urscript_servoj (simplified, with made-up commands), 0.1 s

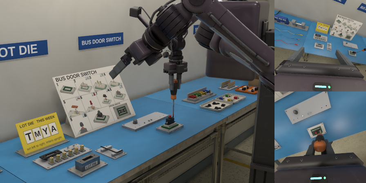R joints 115 47 -124 131 -68 2 19, 350 -181 1110, 1 -1 -100, -49 -87 0, 31. L joints 113 147 -68 132 -83 34 -99, 255 463 1328, 73 -23 -64, -16 -97 16, 110. Torso joints 919. Base. Camera -199 1287 1510, 44 -86 -26, -89 -46 0
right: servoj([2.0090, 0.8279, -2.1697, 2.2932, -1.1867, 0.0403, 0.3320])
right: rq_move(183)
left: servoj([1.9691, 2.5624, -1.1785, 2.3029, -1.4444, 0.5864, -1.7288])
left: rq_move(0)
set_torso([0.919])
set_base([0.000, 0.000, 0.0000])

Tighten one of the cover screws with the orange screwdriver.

right: servoj([2.0436, 0.8262, -2.2106, 2.2997, -1.1588, 0.0448, -0.1745])
right: rq_move(205)
left: servoj([1.9692, 2.5624, -1.1773, 2.3033, -1.4448, 0.5868, -1.7283])
set_base([0.000, 0.000, 0.0001])
